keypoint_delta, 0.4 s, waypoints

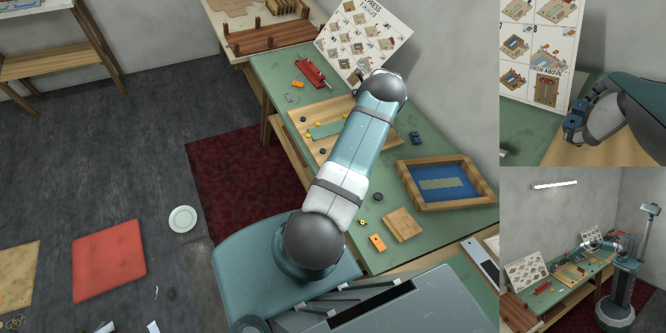R 491 732 810, -21 77 60, 94 0 33, 34, tips 15 13 124, 15 79 125, 6 45 63. Base. Camera 766, 0 87 50, 100 0 0

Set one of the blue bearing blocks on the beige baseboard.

R500515500514500505485500495t500512499i501489499m500500500 B500500500
